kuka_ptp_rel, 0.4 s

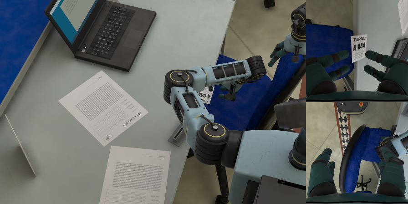R joints 130 -7 -118 62 -40 86 147, 470 66 295, 0 0 -100, 0 100 0, 112, tips 19 -66 131, 19 66 131, -19 66 131, -19 -66 131. L joints 71 41 -90 91 -127 108 142, 487 311 33, -2 59 -80, -1 80 59, 30, tips 19 23 109, 19 -23 109, -19 -23 109, -19 23 109. Torso joints 606. Camera -646 140 1592, 54 20 -82, 30 -95 -3

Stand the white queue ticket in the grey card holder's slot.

L: PTP_REL {A1 -0.29, A2 -1.90, A3 -1.13, A4 -1.83, A5 -1.28, A6 1.14, A7 0.53}
L: GRIP(30.2)
